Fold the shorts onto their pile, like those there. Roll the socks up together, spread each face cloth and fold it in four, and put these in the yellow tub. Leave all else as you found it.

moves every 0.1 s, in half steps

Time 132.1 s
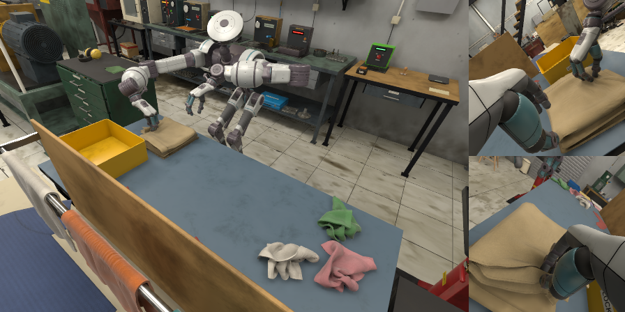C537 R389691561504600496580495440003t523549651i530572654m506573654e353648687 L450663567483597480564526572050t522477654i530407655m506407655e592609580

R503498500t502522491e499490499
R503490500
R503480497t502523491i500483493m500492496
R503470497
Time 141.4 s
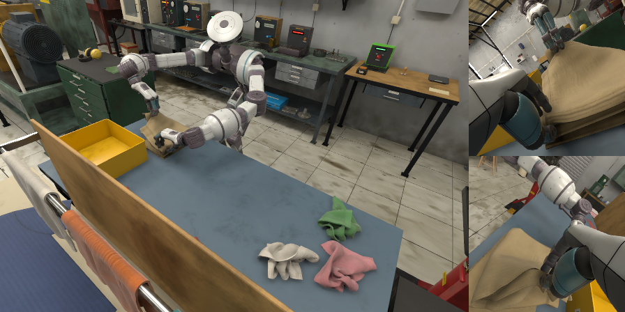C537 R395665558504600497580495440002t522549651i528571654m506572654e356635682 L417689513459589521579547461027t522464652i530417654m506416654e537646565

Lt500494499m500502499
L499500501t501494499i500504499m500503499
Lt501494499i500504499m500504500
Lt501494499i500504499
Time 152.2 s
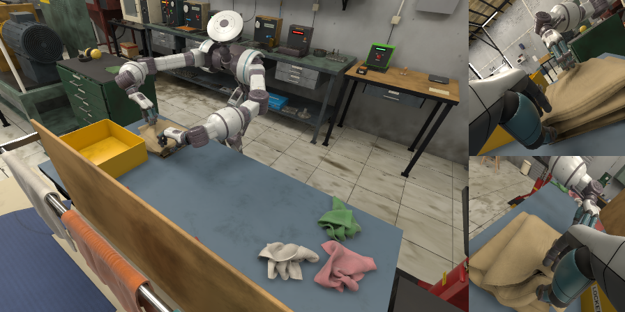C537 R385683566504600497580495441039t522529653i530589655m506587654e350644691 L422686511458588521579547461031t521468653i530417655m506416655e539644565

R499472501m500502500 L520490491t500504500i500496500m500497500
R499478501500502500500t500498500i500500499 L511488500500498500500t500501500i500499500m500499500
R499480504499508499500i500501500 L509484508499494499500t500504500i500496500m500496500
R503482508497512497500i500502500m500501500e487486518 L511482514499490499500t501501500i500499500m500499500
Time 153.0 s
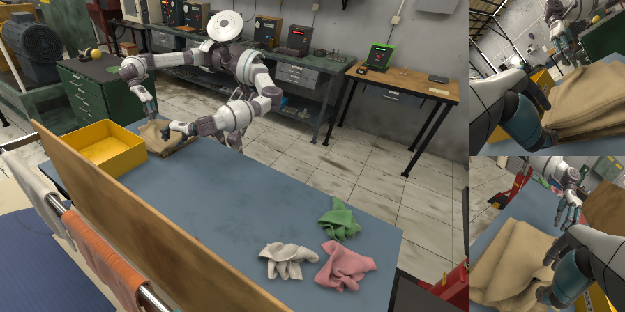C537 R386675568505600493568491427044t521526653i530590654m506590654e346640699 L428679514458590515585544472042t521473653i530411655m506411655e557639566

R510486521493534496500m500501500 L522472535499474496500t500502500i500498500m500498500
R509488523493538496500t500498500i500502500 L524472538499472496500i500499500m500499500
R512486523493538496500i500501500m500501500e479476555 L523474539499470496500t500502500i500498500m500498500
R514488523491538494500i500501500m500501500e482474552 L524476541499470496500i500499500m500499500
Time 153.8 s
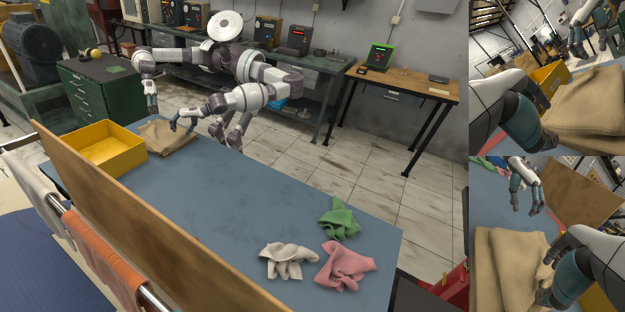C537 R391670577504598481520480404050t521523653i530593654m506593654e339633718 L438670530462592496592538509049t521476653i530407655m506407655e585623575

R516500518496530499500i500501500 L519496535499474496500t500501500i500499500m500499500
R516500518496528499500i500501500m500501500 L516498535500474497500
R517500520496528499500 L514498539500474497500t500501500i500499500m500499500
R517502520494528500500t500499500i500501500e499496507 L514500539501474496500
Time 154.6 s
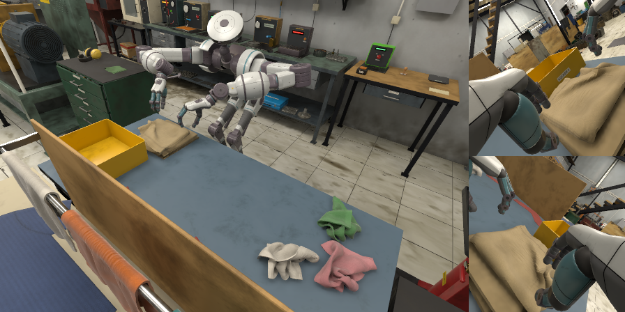C537 R397670584496596474483473405053t521522653i530595654m505595654e339633721 L443670544469594485585535540052t521478653i530406655m506406655e594609581

R523502520494530503500 L505500547500470500500t500501500i500499500
R524502521496530504500t500498500i500501500m500501500 L503498548499470499500
R526502520496530504500e510494465 L503500548500470497500t500502500i500499500
R524502518497530503500 L503498548501470499500m500499500
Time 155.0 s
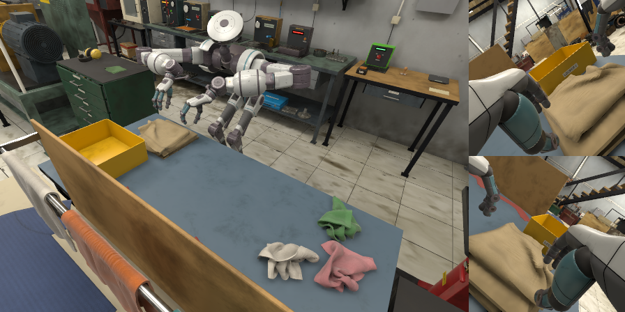C537 R402670589488595471462468413055t521520653i530596654m505596654e340634716 L445670554473594478573534559054t521479653i530405655m506405655e594611581

R523502517497528503500 L503500545500474500500
R519502515497524503500 L502498538500478500500
R514502511499518504500 L503500528500482500500
R510502507500512503500 L500502520500488497500
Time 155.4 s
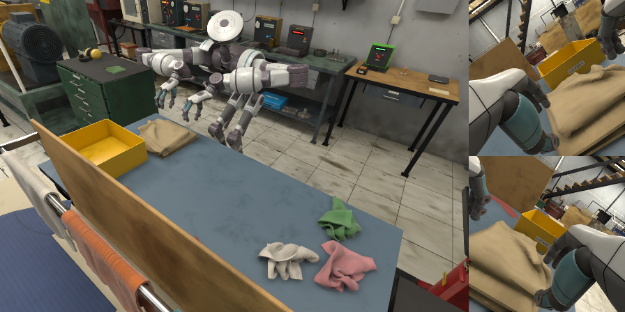C537 R405670591482594471449466421055t521520653i530596654m505596654e342634709 L446670561476594474563535569056t521480653i530404655m506404655e590609579

L501502510500494497500
R501502501
L500500500
hold
hold
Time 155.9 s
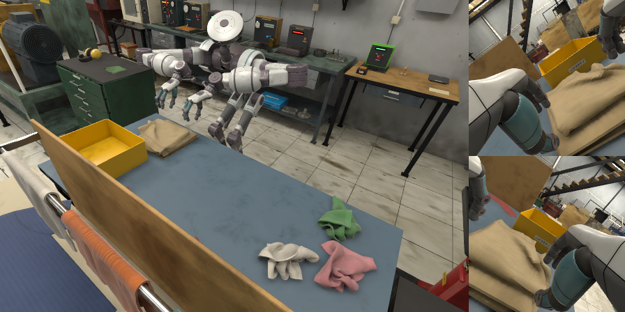C537 R405670592481594471448466422055t521520653i530596654m505596654e343633707 L446670562477594474562534570056t521480653i530404655m506404655e588608579

R491512494506500497500 L491510494503498497500e487502493
R480524489508500494500 L484522487508498494500t501499500i500501500m500501500e474500489
R467536482514500491500t500501500i500499500m500499500 L476536479514498489500e460496483
R460544478517500489500t500502500m500498500 L471542472515496487500t500498500m500502500e449486483
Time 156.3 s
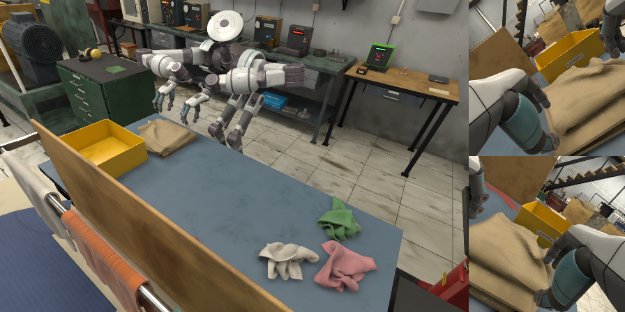C537 R401675590485596478447474419055t521520653i530595654m505595654e343635708 L443675559483597480563526573054t521479653i530405655m506405655e584608577

R460546478518500487500t500503500m500499500e500510503 L470544471515496487500i500501500e443486484
R463548481515500487500t500506500i500496500m500498500e499514501 L473546473515496487500i500502500m500502500e448492482
R473540485511500491500t500499500i499500500m501500500e501512499 L480540480511498489500t500497500i500502500
R484540490507500496500t500503500i500498500m500498500e500516500 L489536489507500493500t500499500i500501500
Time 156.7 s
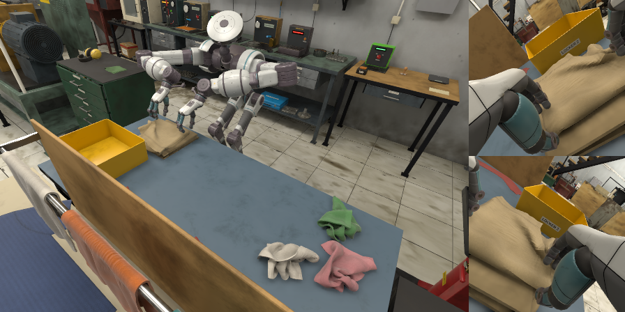C537 R395685586492599489445486417050t521523653i530593654m506594654e342637708 L438684555492599489563514576050t521477653i530407655m506407655e573606574

R493532496t500499500i500501500m500499500 L497530494
R497528500 L501528499
R500524500 L500524500
R500522500 L500520500
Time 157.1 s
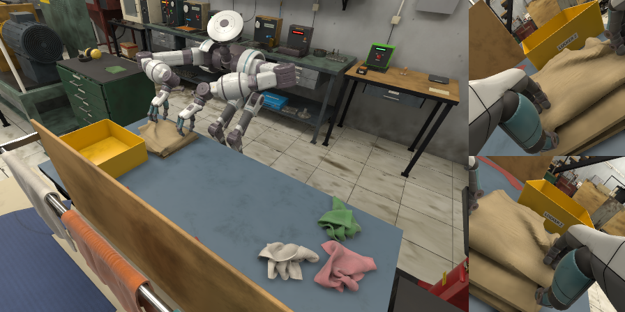C537 R394690586492599489445487417050t521523653i530594654m506593654e343640708 L438689555492599490564513576050t521477653i530407655m506407655e571608573

R500518500 L500518500
R500512500i500499500 L500514500
Lm500499500
R499506499m500501500 L501512499
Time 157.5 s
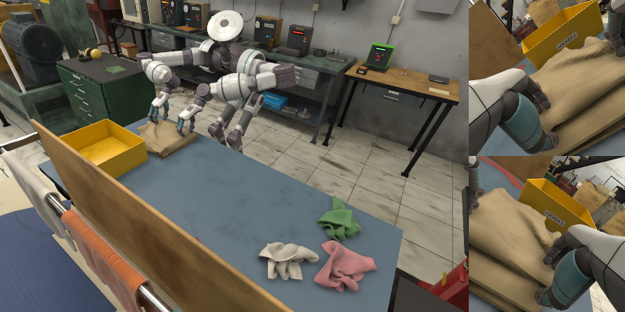C537 R394692586492599488445486417050t521523653i530594654m506593654e343642708 L438690555492599489564513576049t521477653i530407655m506408654e571608572

R499506499501500499500
Lt501501500m500498500
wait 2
Rt500502500i500497500m500498500 L500508497t501500500i500501500
R500504497t500504500m500499500 L499504496t501495499i500504499m500501500
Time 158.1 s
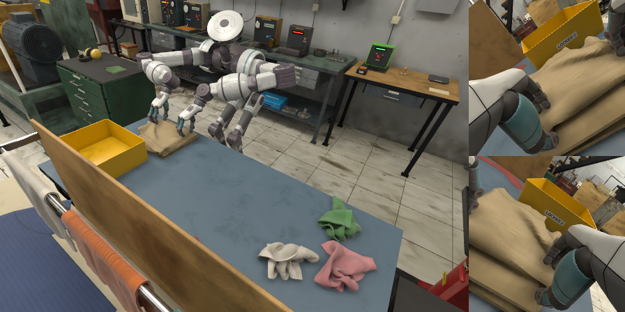C537 R394692586493599489445486417050t521523653i530594654m506593654e343642708 L438690555492599490564513576050t521477653i530407655m506407654e571608572

R499504496t501513498i500491499m500496499 Lt501486498i500510498m500504499
R497504494t501516497i500489498m500494499 L496504496t501484497i500511498m500505499
Rt502522495i500484497m500491498 Lt502478495i500515497m500507499
R497504497t502522494i500483496m500490498 L497502497t502479494i500515497m500508499
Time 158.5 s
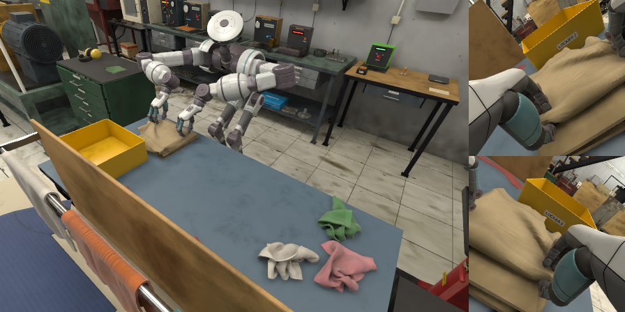C537 R394692585493599489445486417025t523541650i530584653m506587653e343642708 L437690554492599489563513576024t523460650i530418653m506413652e570608572

R497504497t501517495i500485496m500491498 L499502496t501483495i500513497m500508499
Rt501511497i500488497m500493499 L499502496t500489497i500511497m500507499
R499504496t500507499m500495500 L497502497i500511498m500506500
Rm500495500 L497502497t500491498
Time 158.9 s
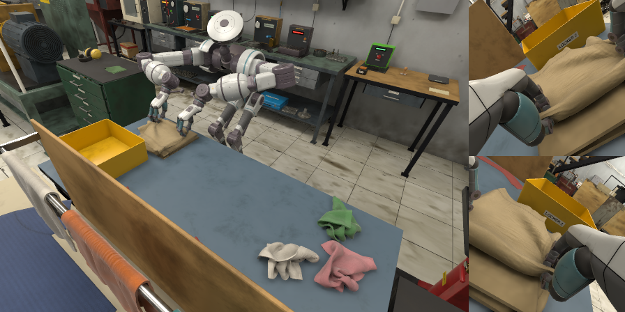C537 R393692585493599489445487417005t524551648i530575651m506579652e343642708 L437690553492599490563513576008t523451648i530424652m506421652e570608572

R497506494i499492499m500495500 L497502497i499511498m500505500
R496506496 L496504496
R494508494m501495499 L496504496m501505499
Rt500509497i500490497m501494498 L497506494t500489497i500511497m501505499
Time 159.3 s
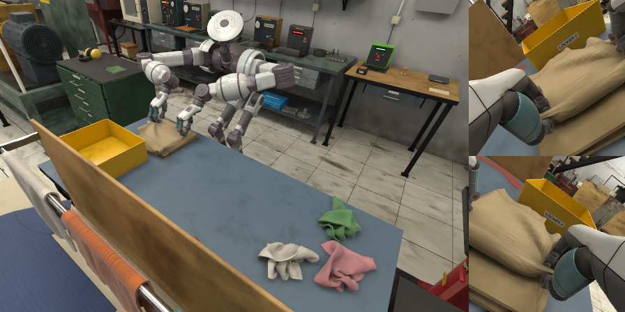C537 R393691584493599489445487417004t523551649i529574652m506576653e343642707 L436690553492599490563513576006t523452650i529426653m506424653e569608572

R494508494t500510497i500490497 L497504494t501488496i500512496
Rt501513496i500488497m500494499 L497504494t501484495i500514496m500506499
R494508494t501515495i500487496m500494498e501496496 L494504494t501481493i500515495m500506498
Rt501516494i500486495m500493498e500496500 L494506494i500516494m500507498
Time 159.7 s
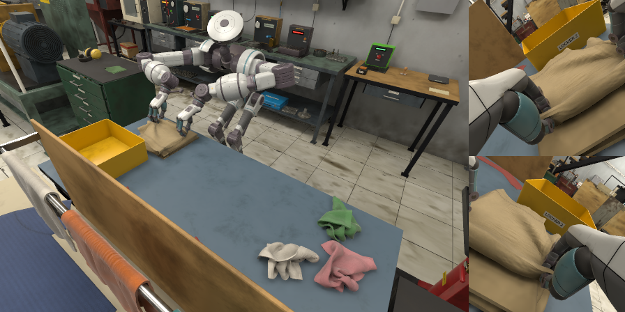C537 R393691583493599489445487417003t524551650i530573653m506574653e343642707 L436690553492599490563513576005t523452650i530427654m506426653e569608572

R494510494t501517493i500485494m500493497 L496506493t501480492m500507497
R494510494 L496506493
R494510494t501518493i499485495m500493497 L496508493i499517493
R494508494 L496506493i499517494
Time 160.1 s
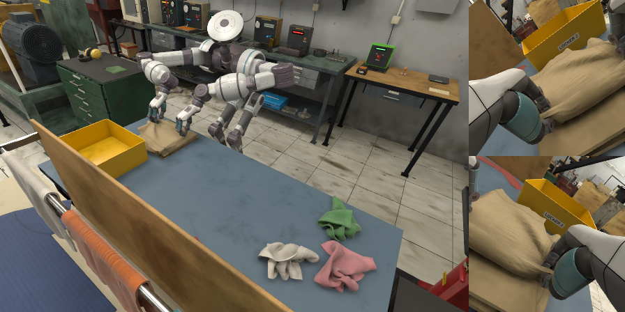C537 R392691583493599489445487417002t524551650i530573653m506574653e343641707 L435690552492599490564513576004t524452650i530427654m506427653e568608572

Lt501479492
Rt501519493i500484494m501492497 L497506494
Lm501507498
Li499518493
hold
Lt501478491
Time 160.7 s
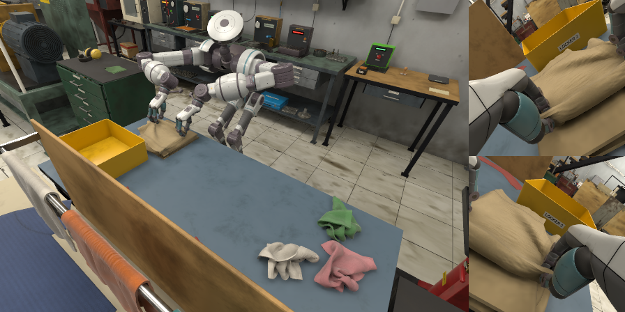C537 R392691583493599489446487417002t524551650i530572654m506573653e343641707 L435689552492599490564513576004t523452651i529427654m506428653e568608572

hold
Ri499483494
hold
R496508496t501520492 L499506496
R496504496m500491497 L499502496
R496498496 L497496494
R494490497 L497490494m500507497
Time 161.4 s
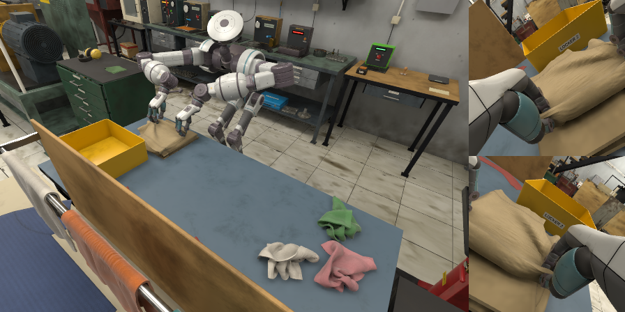C537 R392691582493599489446487417002t523550651i530572654m505572654e343641707 L435689551492599490564513576004t523452651i529427654m506428653e568607572

R493482496t501521491i500483493 L496482496
R494474494 L496474496e503492503
R496468493i499482493e501478496 L496466496e504494504
R497464494m501492496 L496464493
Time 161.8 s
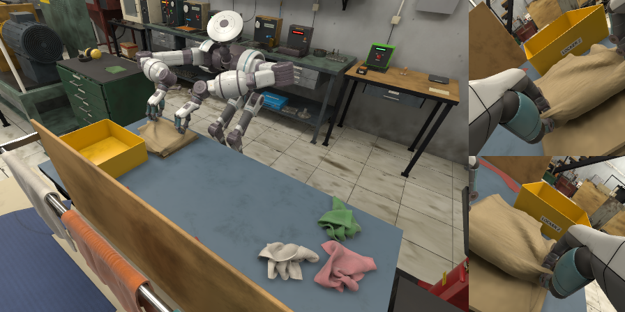C537 R391686581493599489445487417001t524550651i530572654m505572654e343639706 L434685550492599490564513576004t523451651i529427654m506428653e568606572

R496460493 L494460492
R494458492 L494458492
R491456489 L494454489
R491450486501500499500e503470494 L491450486501498499500
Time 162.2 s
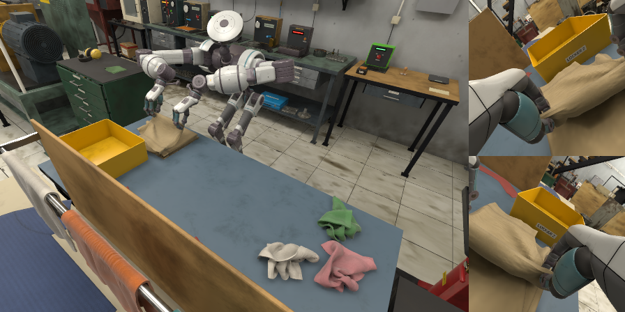C537 R389677579493599489445487417001t523550651i529572654m506572654e344635705 L433675548492599490563513576004t523451651i529427654m506428653e568602574

R490446485 L491448483
R490442482501500499500 L489442480501500499500
R489442480 L488440477501500499500
R486436477501500499500 L486436475503500497500e487480504
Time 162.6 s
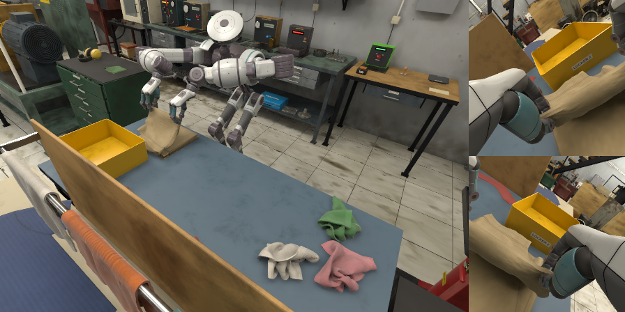C537 R387665575494599490445489417001t523550651i529572654m506571654e345629703 L430663544493599491563511577004t523451651i529427654m506428653e566597575

R484434476504500499500e513462479 L487434473504500499500
R484428473504500499500e515456476 L486432472504500499500
R487422470503500497500e517460474 L484424468503500497500
R483420469503500497500e518464473 L484422468503500497500
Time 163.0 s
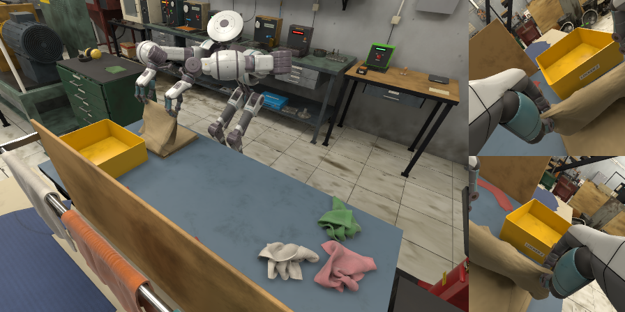C537 R384651570496600493445492417001t523550651i529572654m506571654e347621698 L428649538495600494563508577004t523451651i529427654m506428653e563592576

R480420469503500497500e521460470 L480418466503500497500
R477416466504500499500e524454470 L480416463503500497500
R481418468504500499500e525456469 L483418463504500496500e477478506
R483422469503500497500e527460470 L484422468e468474507
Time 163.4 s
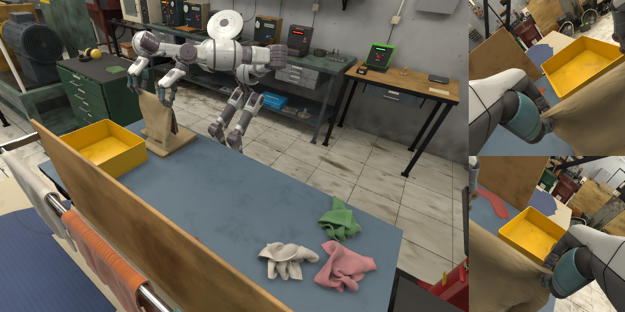C537 R380635563498600497445496417001t523550651i529572654m506571654e352613692 L424633532497600497564504577004t523452651i529427654m506428653e556586577

R487442476e521472476 L487444473503500497500e469482506
R489454480500500500500 L489454480
R493472490 L493472487
R497488497
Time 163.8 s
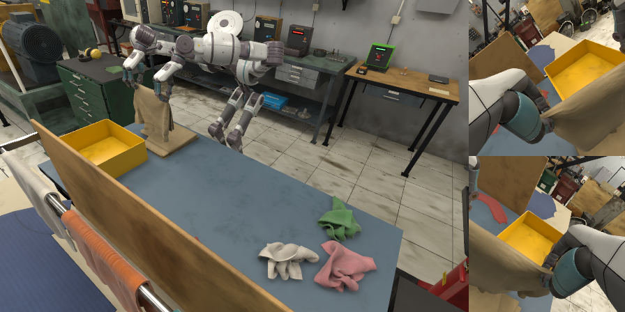C537 R379627560499600498445497417001t523550651i529572654m506571654e356608688 L422625528498600498564503577004t523452651i529427654m506428653e552583578

hold
hold
hold
hold
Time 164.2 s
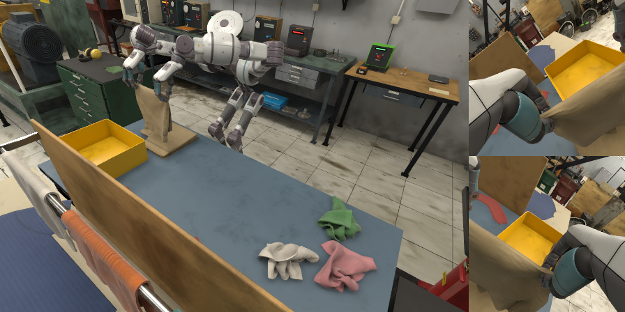C537 R379627560498600497445497417001t523550651i529572654m506571654e356608688 L422625528498600497564503577004t523452651i529427654m506428653e551583578

hold
hold
hold
hold
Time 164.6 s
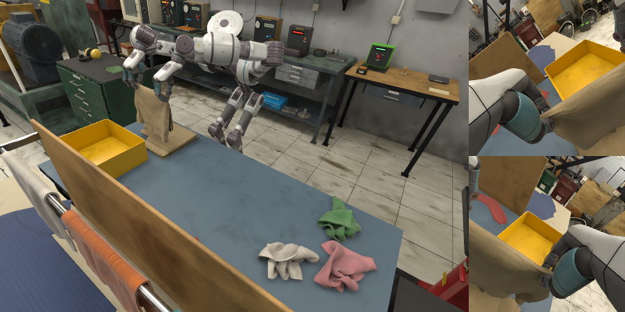C537 R379627560498600497445497417001t523550651i529572654m506571654e356608688 L422625528498600497564503577004t523452651i529427654m506428653e551583578

hold
hold
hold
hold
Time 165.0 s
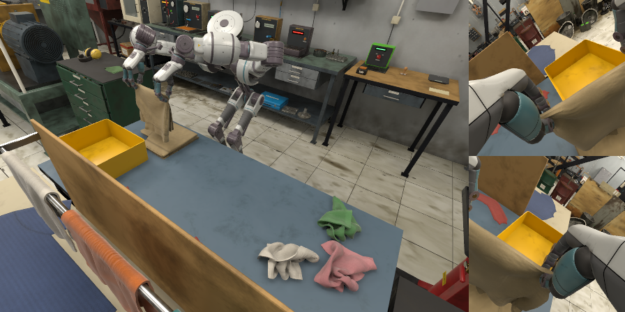C537 R379627560498600497445497417001t523550651i529572654m506571654e356608688 L422625528498600497564503577004t523452651i529427654m506428653e551583578

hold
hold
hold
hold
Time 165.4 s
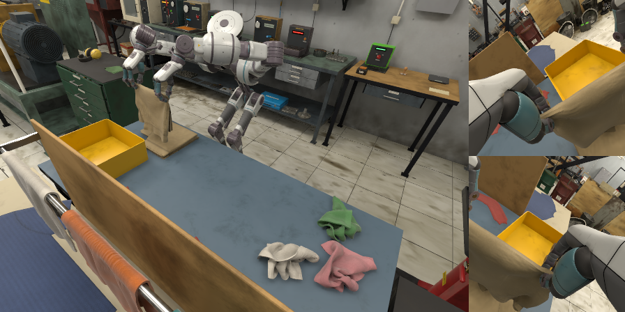C537 R379627560498600497445497417001t523550651i529572654m506571654e356608688 L422625528498600497564503577004t523452651i529427654m506428653e551583578

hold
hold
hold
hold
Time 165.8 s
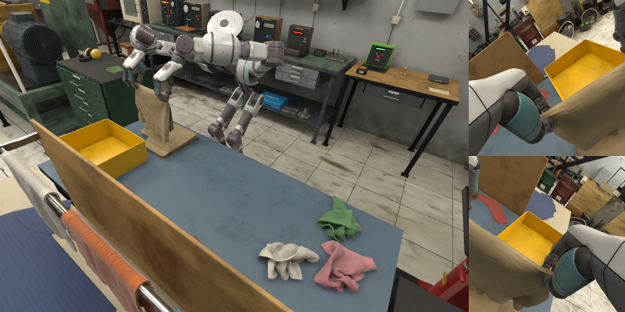C537 R379627560498600497445497417001t523550651i529572654m506571654e356608688 L422625528498600497564503577004t523452651i529427654m506428653e551583578

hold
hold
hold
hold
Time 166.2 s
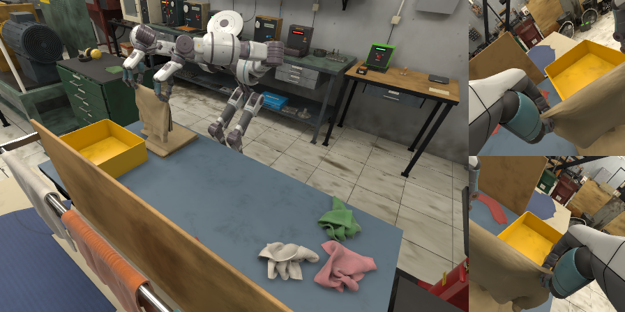C537 R379627560498600497445497417001t523550651i529572654m506571654e356608688 L422625528498600497564503577004t523452651i529427654m506428653e551583578

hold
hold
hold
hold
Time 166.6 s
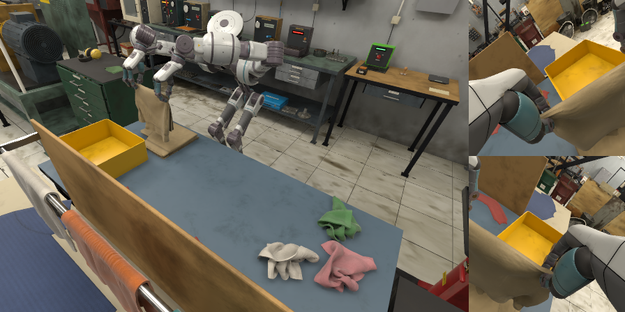C537 R379627560498600497445497417001t523550651i529572654m506571654e356608688 L422625528498600497564503577004t523452651i529427654m506428653e551583578

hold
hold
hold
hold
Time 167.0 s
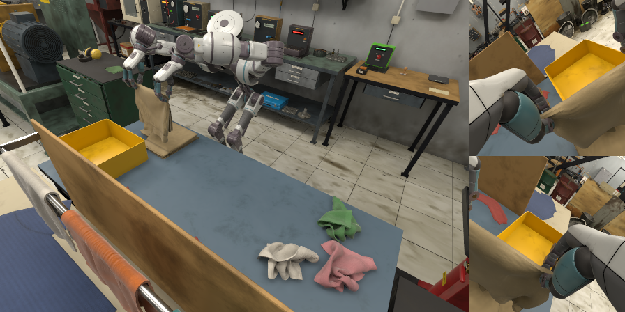C537 R379627560498600497445497417001t523550651i529572654m506571654e356608688 L422625528498600497564503577004t523452651i529427654m506428653e551583578

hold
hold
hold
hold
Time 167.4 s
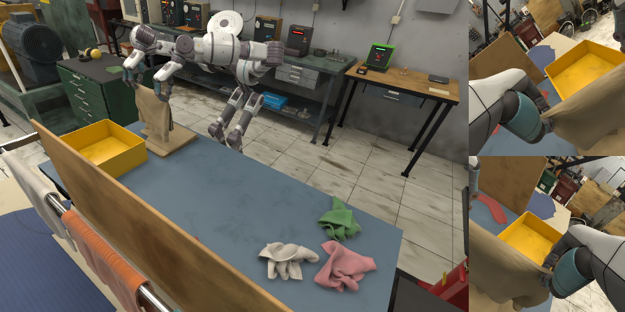C537 R379627560498600497445497417001t523550651i529572654m506571654e356608688 L422625528498600497564503577004t523452651i529427654m506428653e551583578

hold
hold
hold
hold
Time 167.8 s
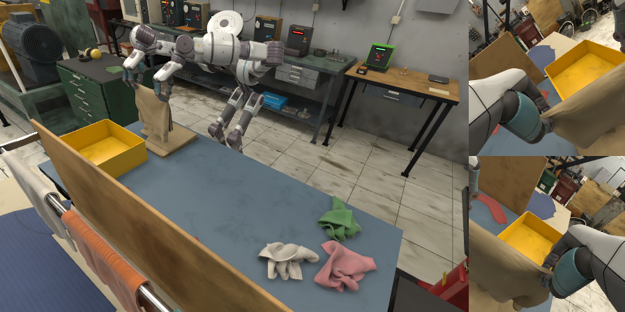C537 R379627560498600497445497417001t523550651i529572654m506571654e356608688 L422625528498600497564503577004t523452651i529427654m506428653e551583578

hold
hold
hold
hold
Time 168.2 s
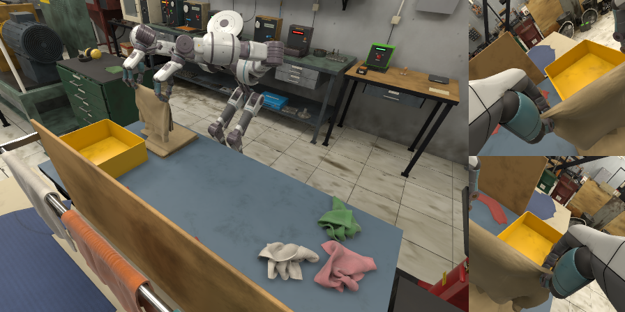C537 R379627560498600497445497417001t523551651i529572654m506571654e356608688 L422625528498600497564503577004t523452651i529427654m506428653e551583578

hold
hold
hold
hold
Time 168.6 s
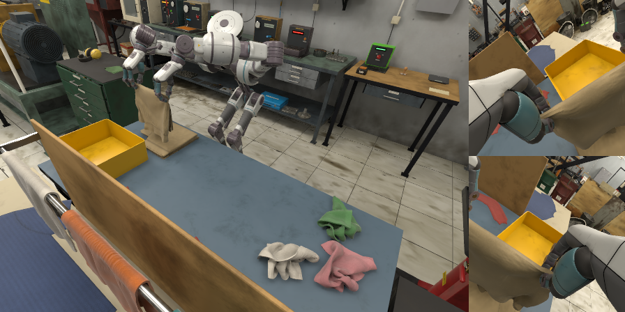C537 R379627560498600497445497417001t523551651i529572654m506571654e356608688 L422625528498600497564503577004t523452651i529427654m506428653e551583578

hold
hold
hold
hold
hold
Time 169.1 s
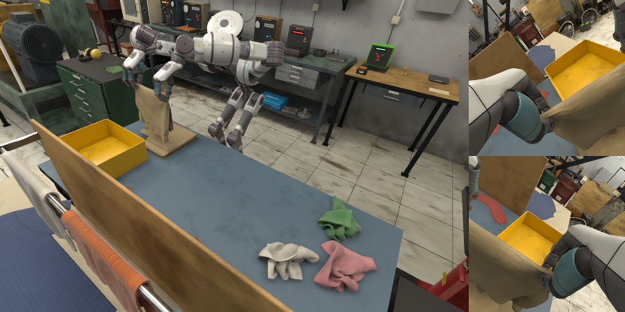C537 R379627560498600497445497417001t523551651i529572654m506571654e356608688 L422625528498600497564503577004t523452651i529427654m506428653e551583578

R493498493 L496498493501502499500
R487498485 L490498485501504499500
R481500473 L484500476500506500500
R477502469 L480502469500508500500
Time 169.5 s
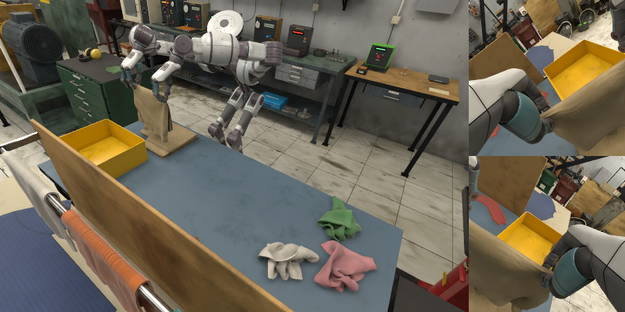C537 R376627557498600497445497417001t523551651i529572654m506571654e357608686 L420625525499600498566502575004t523452651i529427654m506428653e549584577

R476500465 L477500466500510500500
R473498465500500500500 L477500466500512500500
R474500466e518492476 L479500468499512501500
R474500469 L479500470499510501500
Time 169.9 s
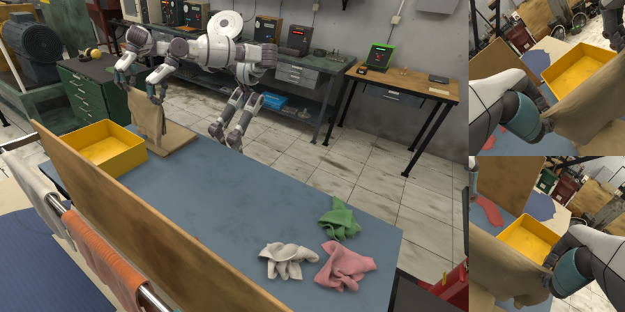C537 R371627550499600498445498417001t523551651i529572654m506571654e360608681 L415625519499600498571502570004t523451651i529427654m506428653e543586576

R479498470 L480500472499508501500
R479498473 L481500473500508500500
R480500475 L483500475500506500500i501519493
R481500476 L483500478500506500500
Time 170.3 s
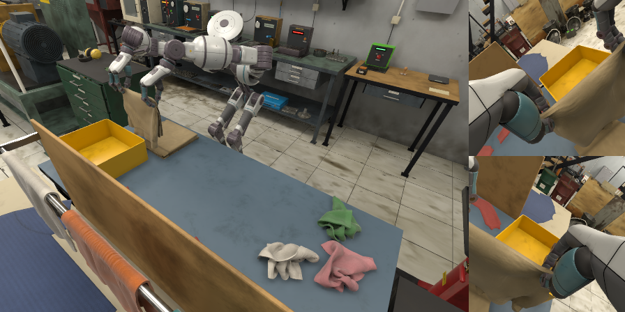C537 R368627545499600498445498417001t523551651i529572654m506571654e363608677 L412625514499600498575502566004t524451651i529427654m506428653e537588575

R483502478 L486500477499504501500
R484500479 L487500479499504501500
R487502482 L487502482t500477491
R487502485 L489504483500502500500e482516496
